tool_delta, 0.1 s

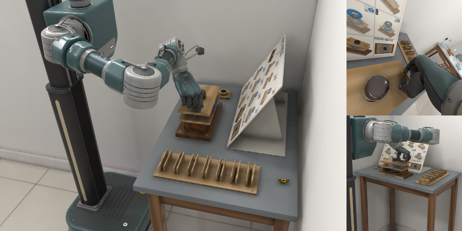R 40 655 997, 5 100 -3, 45 -5 -89, 2, tips 17 34 106, 18 57 108, 6 45 63, -10 43 56, -22 42 51. Base. Camera 1540, -3 56 83, 100 5 0

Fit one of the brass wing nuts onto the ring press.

R499499501498497540498t501507497i502491496m500499500r500500500l501499501 B500500500
